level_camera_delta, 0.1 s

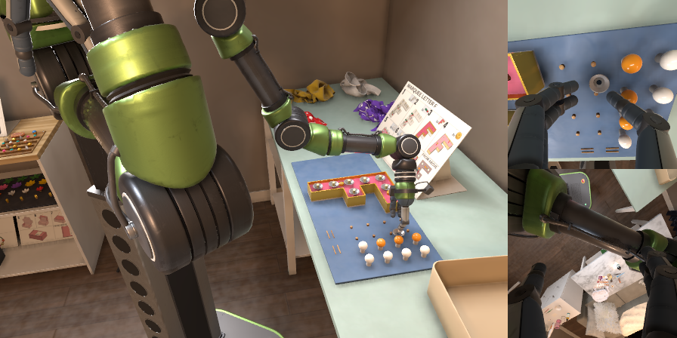R -220 137 430, 0 100 0, 89 0 -45, 126, tips 0 -75 146, 12 74 147, -12 74 147. L 375 874 948, -2 100 3, -7 3 -100, 39, tips 0 28 145, 12 -27 146, -12 -27 147. Base. Camera 1736, -5 56 83, 100 9 0

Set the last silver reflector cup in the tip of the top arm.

R500500500 L501513489499467497499t500500500i500500500m500500500 B500500500
